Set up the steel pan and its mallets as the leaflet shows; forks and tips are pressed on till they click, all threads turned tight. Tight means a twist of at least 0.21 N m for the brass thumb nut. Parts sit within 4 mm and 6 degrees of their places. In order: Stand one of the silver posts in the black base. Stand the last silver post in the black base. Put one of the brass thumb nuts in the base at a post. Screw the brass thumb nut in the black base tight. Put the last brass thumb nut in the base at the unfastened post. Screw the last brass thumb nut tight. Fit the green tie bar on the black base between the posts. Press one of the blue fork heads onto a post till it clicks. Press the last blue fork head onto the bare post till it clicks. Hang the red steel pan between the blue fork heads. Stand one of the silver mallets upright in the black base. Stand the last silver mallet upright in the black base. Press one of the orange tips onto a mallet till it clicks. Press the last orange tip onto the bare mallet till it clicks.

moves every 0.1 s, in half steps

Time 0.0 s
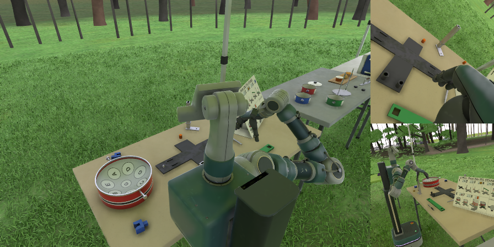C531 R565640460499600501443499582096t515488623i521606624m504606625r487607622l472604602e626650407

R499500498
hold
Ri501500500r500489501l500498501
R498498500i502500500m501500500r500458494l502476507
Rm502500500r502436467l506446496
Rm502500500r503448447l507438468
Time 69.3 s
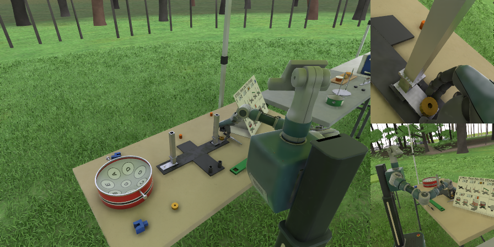C531 R553698535492599485413500549035t515522624i524572625m506572625r490540566l479539559e645660485

R496496499500468502500
hold
hold
R501500496
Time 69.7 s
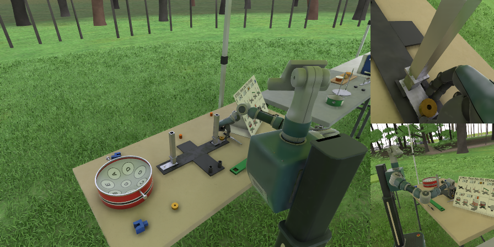C531 R552697535493598484407499536035t515522624i524572625m506572625r490540566l479539559e643659486

hold
Rt500503500i500496500m500496500
Rt500505500i500495500m500495500
Ri500495500m500495500
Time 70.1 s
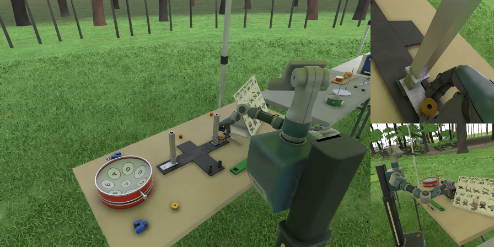C531 R552697535493598484407499536029t515525624i524568626m506568625r490540566l479539559e643659486

Rt500504500i500494500m500495500
Rt500499500i500494500m500495500
Ri500494500m500499500
Rt501508498i499497499m500496498
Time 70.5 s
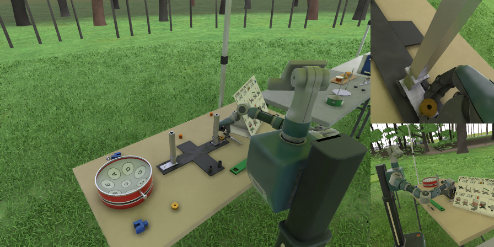C531 R552697535493598484407499537026t515524625i524563626m506565626r490540566l479539559e643659486

Rt502522494i498493497m500492496r500500498l500501498
Rt503532489i497488495m500487494r500500497
Rt503527491i498488496m500488495l501500497
R499498498502504500500t502527491i498487496m499487495r500500497l501500498
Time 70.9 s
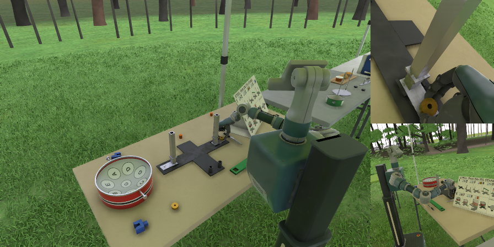C531 R552697535493598484407499537022t515527624i524564625m507565625r490540563l479539557e643659486

R500500498500522498500r500500497l501500498
R502502499500540498500t502528490l500500498
R502502499500550498500i498486495r500500497l500500498
R502500499500552498500t506530489i498485495m500485494l500500498
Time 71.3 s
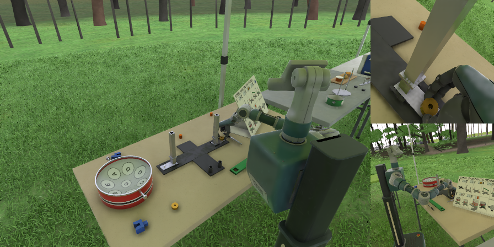C531 R552697534490599486421500561021t510529624i524563625m506565625r490540560l479539554e646660484

R502502500500554500500t508529489m500484493r500501497l500501498
R502502500500556500500t511529489l500501498
R504500499500558498500t513529489i496488495
R502500499500558498500t516529489m498482492r499501499l500501499e490510498
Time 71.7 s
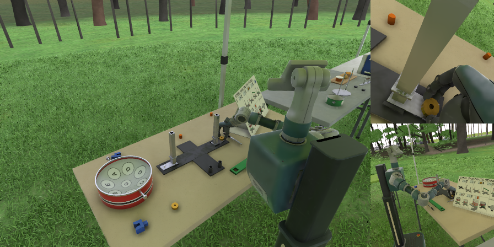C531 R552697534485598491449500586019t504530622i525561625m507567626r491541557l479540552e647663483

R502500500500558498500
R504500501500552498500t522528489m498480491r499501499l500501499
R501500496500532500500t522528490i497486495m499484493r500501499
Rt522528489i497484494
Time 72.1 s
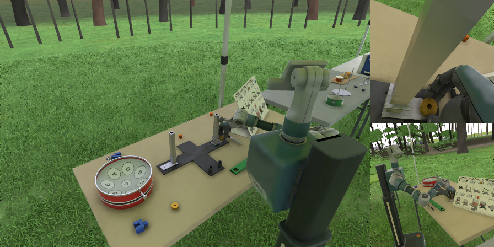C531 R553697535483598496475500597018t505531622i525563625m505564625r490542556l478542551e644665482

hold
Rt523528489i496483494m501487494r500501499
R491498494500502500500t514520494i497486496m501495498r500501500
Rt502506499i499495499m500501500r499500500
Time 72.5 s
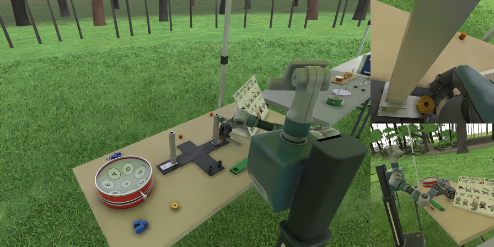C531 R554698535484599496477500597016t510531623i525565626m506559623r490543556l478542551e644665482

Rt497499500i500499500m499503501r500499500
Rt497498500i500500499m499503501
Rt499498499i500501499m500503500
Rt501498500i500502500m500503500
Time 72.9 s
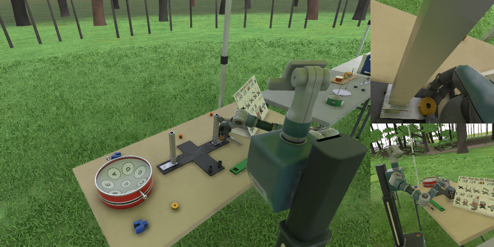C531 R553697535484599496477500597021t505529622i525566625m504563624r490542556l478542551e643665483

Rt504493500i500506500m500507500r500499502l500499501
Rt508492501i499506500m501510501r500499506l500499504
Rt508493502i499504500m501510501r500499505l500499503
Rt505498501i499501500m502504501l501499505
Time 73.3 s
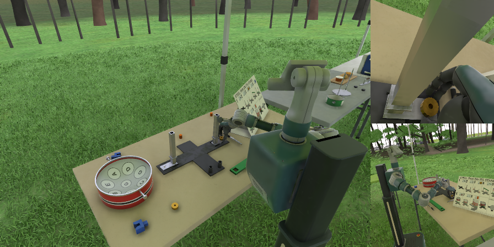C531 R552697534484599496477500597038t513520624i524572625m505573625r490541561l478540554e643665483

R500500500500494500500r500500502l500500503
R500500500500470500500t501501500m501498500r500500502l500500503
R500500500500444500500r500500502l500500502
R500500500500424500500r500500502e528466511
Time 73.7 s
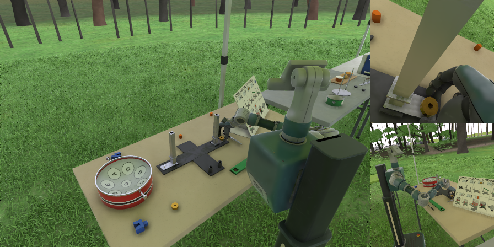C531 R553698534486599491451501587036t514521624i524572625m506572625r490541563l478540558e646664483

R500498502500412500500r500500502
R499496504500410500500r500500502l501500501
R500496502500412502500r500500502
R498496500500436502500
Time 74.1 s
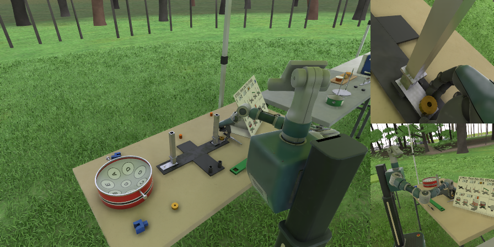C531 R553698535493599484410501543036t514521624i524572625m506572625r490541566l479540559e646657486

R499496498501470502500l500499501
hold
R499500496
Ri500499500m500499500
Rt501504500i500495500m500495500
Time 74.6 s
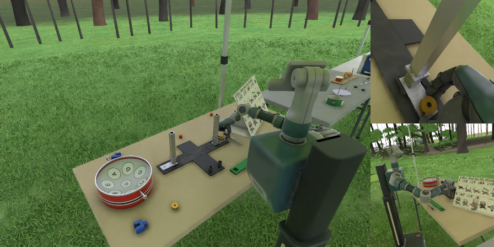C531 R553697535494599484407500536036t514521624i524572625m506572625r490541566l479539560e644657487

hold
Rt500504500i500495500m500495500
Rt500503500i500495500m500495500
Rt500503500i500499500m500499500
Rt500503500m500501500
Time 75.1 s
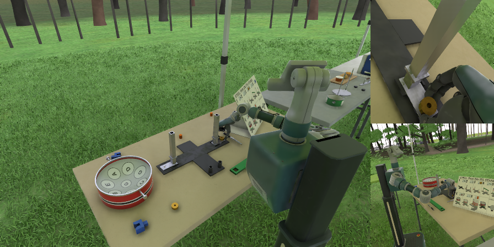C531 R553697535494599484407500537026t515526624i524567626m507567626r490541566l479539560e644657487

Rt501506499i499495499m500496499
Rt502517495i498488497m499489496r500500497l500500498
Rt503527490i498483494m499484493l501500497
Rt503528489i498483494m499485493r500500497
R499500498500514500500t503529489i497483494m500485494r500500497l501501497
R499498496498534500500r500500497
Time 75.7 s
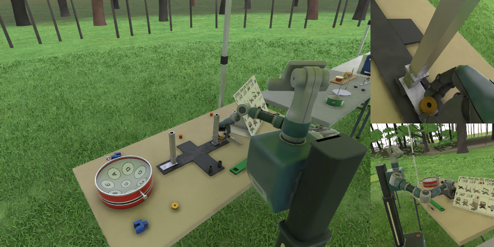C531 R553698535493599484408500540021t514528624i525565625m506564624r490540562l479539557e644657486

R499498496500548500500m500486495r500500497l500500498
R499500496500552500500m499485494r500500497l500500498
R500500498500554500500
R500500498500556500500t510528489i498485495r500501497l500501498
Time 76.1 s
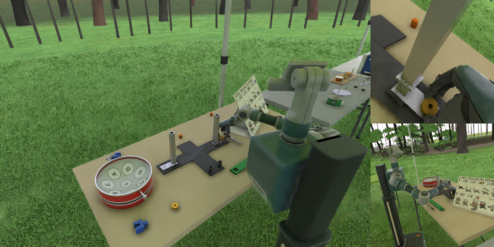C531 R552697534488598487428500569021t508529623i524563625m507565626r490540559l479540554e648659485

R500500498500556500500t513528489m499483492l500501498e501506496
R502500499500556500500t516528490
R502500499500556500500t518528490i497488496m498481492r499501499l500501499
R500500498499556498500t520527490m497480491l500501499
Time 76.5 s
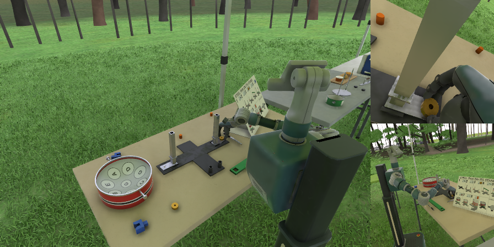C531 R553697535484598493459499591018t505531622i525562625m507564625r490541557l479541552e647661484

R497498495498540500500t520527490i496486495m498484493r499501499
R495498495500520500500t520527490i495484494r500501499
Rt521527489i495483493m500488495
Ri496482493m500493497
